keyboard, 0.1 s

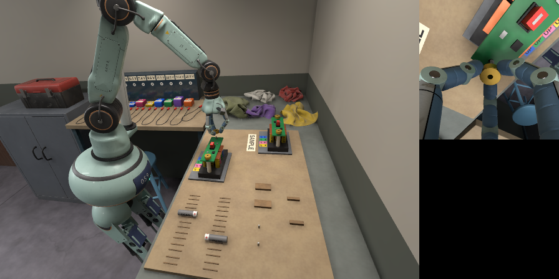R -13 460 873, 4 100 -3, -99 4 12, 19, tips 0 -16 146, 15 10 146, -15 11 146. Base. Camera 1455, -5 50 87, 100 9 0

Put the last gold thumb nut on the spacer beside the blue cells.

> f1 s2 x15
